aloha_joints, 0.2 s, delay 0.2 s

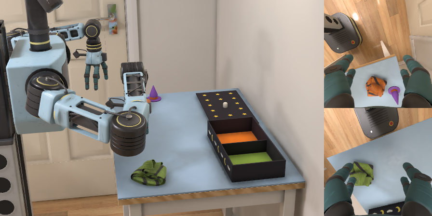R joints 75 42 -74 133 85 -102 17, 325 -103 99, 0 0 -100, 33 94 0, 107, tips 19 -62 131, 19 62 131, -19 62 131, -19 -61 131. L joints 101 133 -94 139 88 -98 -104, 213 450 98, 0 0 -100, 36 93 0, 108, tips 19 63 131, 19 -61 131, -19 -62 131, -19 62 131. Torso joints 602. Base. Camera 224 -1644 861, 11 91 -39, 99 -13 -3
[1.763, 2.315, -1.645, 2.432, 1.536, -1.710, -1.824, 0.96, 0.019, 0.063, 0.131, 0.019, -0.061, 0.131, -0.019, -0.062, 0.131, -0.019, 0.062, 0.131, 1.308, 0.740, -1.295, 2.314, 1.488, -1.776, 0.305, 0.96, 0.019, -0.062, 0.131, 0.019, 0.062, 0.131, -0.019, 0.062, 0.131, -0.019, -0.061, 0.131, 0.602, 0.000, 0.000, 0.000]

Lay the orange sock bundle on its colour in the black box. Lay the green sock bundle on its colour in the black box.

[1.763, 2.307, -1.645, 2.434, 1.537, -1.712, -1.813, 0.97, 0.019, 0.062, 0.131, 0.019, -0.062, 0.131, -0.019, -0.062, 0.131, -0.019, 0.062, 0.131, 1.306, 0.747, -1.294, 2.312, 1.487, -1.773, 0.295, 0.96, 0.019, -0.061, 0.131, 0.019, 0.062, 0.131, -0.019, 0.062, 0.131, -0.019, -0.061, 0.131, 0.602, 0.038, -0.011, -0.094]
